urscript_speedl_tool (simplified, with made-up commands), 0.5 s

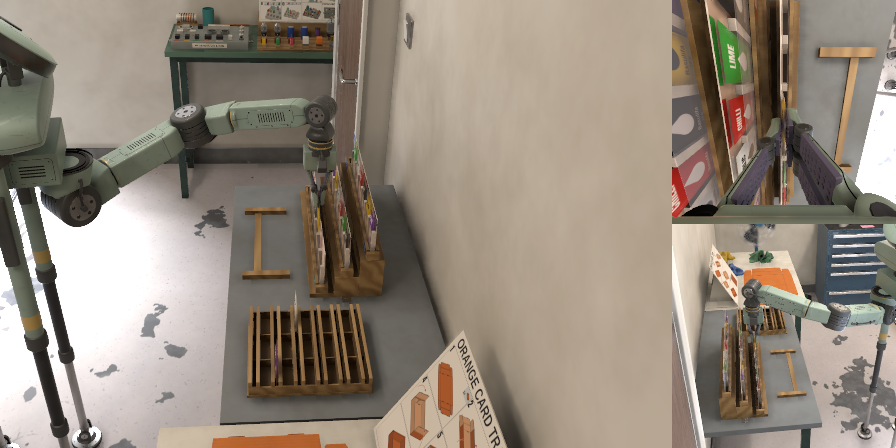R -6 943 1595, 0 100 -6, -100 0 -9, 4. Base. Camera 1108, 2 54 84, 100 -4 0

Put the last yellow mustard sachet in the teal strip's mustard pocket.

speedl(in_tool([0.009, 0.003, 0.053, 0.00, -0.09, 0.00]), a=5)
rq_move(255)
set_base([0.000, 0.000, 0.000])
